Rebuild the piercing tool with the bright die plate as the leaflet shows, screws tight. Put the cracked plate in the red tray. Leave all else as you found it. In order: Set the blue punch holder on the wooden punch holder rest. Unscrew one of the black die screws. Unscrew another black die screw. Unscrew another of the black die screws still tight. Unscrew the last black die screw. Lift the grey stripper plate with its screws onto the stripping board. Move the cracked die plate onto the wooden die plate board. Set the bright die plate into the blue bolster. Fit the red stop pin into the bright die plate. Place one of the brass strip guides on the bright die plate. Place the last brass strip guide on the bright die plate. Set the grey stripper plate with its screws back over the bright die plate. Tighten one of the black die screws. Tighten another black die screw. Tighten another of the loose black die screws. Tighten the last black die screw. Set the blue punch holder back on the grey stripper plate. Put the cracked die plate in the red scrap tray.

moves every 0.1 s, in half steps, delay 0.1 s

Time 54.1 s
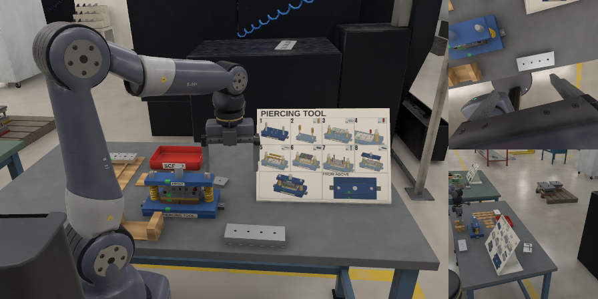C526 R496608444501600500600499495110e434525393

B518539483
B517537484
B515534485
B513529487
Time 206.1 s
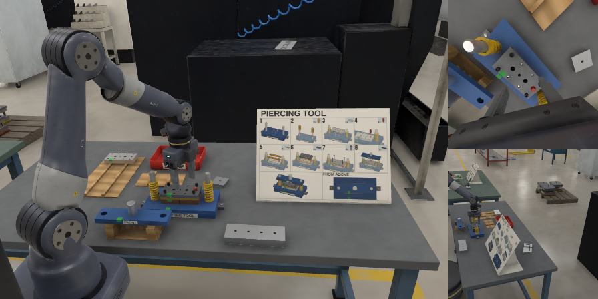C526 R462641484501600500546500589074e422531430

R487496504502446500500
R490496502502456500500
R492496503500470500500
R496498501500484500500
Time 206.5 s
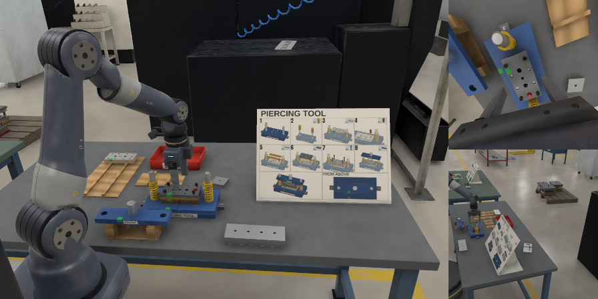C526 R460640485501600501515499599076e420531430

hold
hold
hold
R500522498498500502500
R500542498
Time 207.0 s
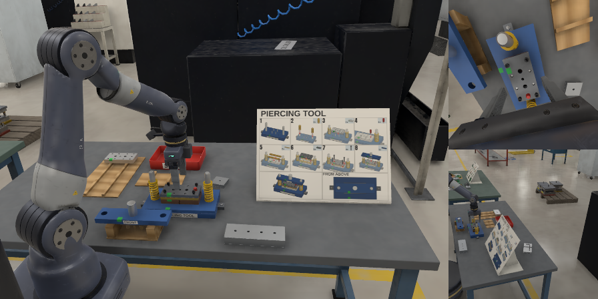C526 R460641485500600500512500599076e421531431

R500546498
R500534500
R500520500
hold
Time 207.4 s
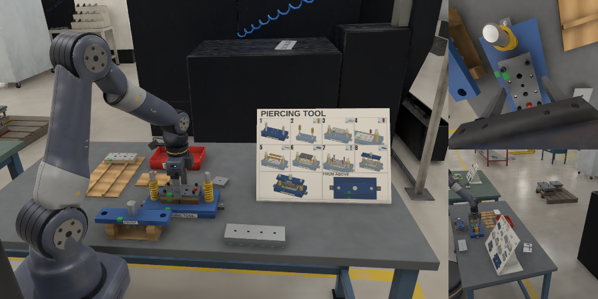C526 R460649485500600500512500599076e424534435

hold
R498498498500500500460
R498498498500500500460
R500498498500500500460
R500500500500500500460
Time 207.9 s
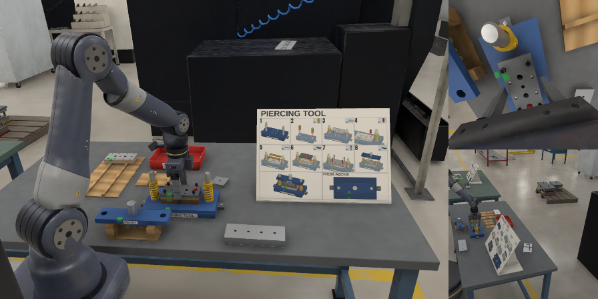C526 R460649485500600500512500599062e424533435

R500500500500500500460
R500500500500500500490
R500498500500500500490
R500490500500500500490
R500484500
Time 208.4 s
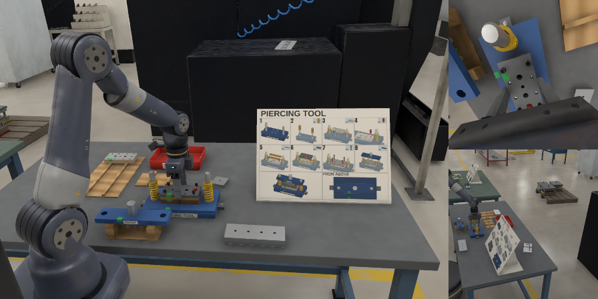C526 R460649485500600500512501599060e424533435

R500484498
R500492498
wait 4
R500490498502500500500
R500488498504500499500
